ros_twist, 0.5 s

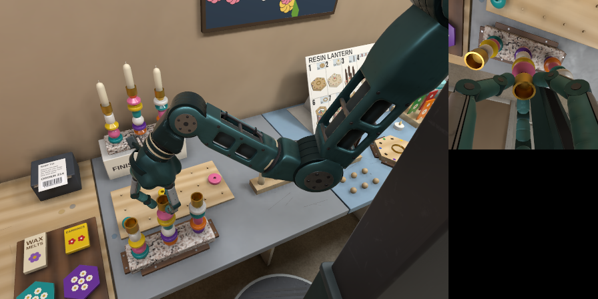R 119 410 200, 0 -1 -100, 15 -99 1, 29, tips 0 -22 153, 20 12 153, -19 11 152. Base. Camera -283 315 730, 73 -7 -68, -7 -100 3

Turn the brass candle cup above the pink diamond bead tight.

twist: {linear: {x: 0.000, y: 0.000, z: 0.002}, angular: {x: -0.01, y: 0.00, z: 1.94}}
gripper: {position: 0.032}
thumb: {thumb_x: 0.000, thumb_y: -0.006, thumb_z: 0.001}
index: {index_x: 0.003, index_y: 0.002, index_z: 0.000}
middle: {middle_x: 0.000, middle_y: 0.000, middle_z: 0.000}
cmd_vel: {linear: {x: 0.000, y: 0.000}, angular: {z: 0.000}}
